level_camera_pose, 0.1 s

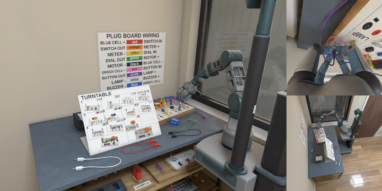R 294 535 1496, -54 81 25, -80 -39 -46, 16, tips 0 -18 158, 18 0 158, 0 17 157, -18 0 157. Base. Camera 610, 1 33 94, 100 -2 0
R573634624446581525420461454016t500500500i500500500m500500500r500500500 B500500500

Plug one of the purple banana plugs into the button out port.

R573635624446581525420461454001t500501500m500485492r515500493
